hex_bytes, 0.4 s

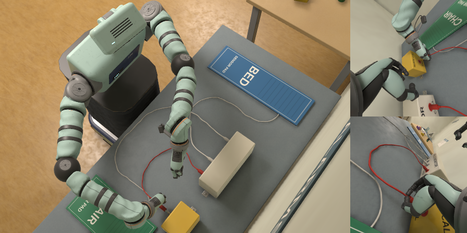R -149 1442 247, 4 100 -6, 73 2 69, 0, tips 14 30 90, 16 44 92, 5 38 52. L -57 1293 352, 20 98 -4, 23 -1 97, 14, tips 14 -21 90, 14 -59 91, 5 -36 62. Base. Camera 2280, -6 92 40, 100 6 0

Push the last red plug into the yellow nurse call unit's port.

7B580B8057FE80981BFE9800800800800800800800800800800800800800800800D23800800800800800800800800800800800800
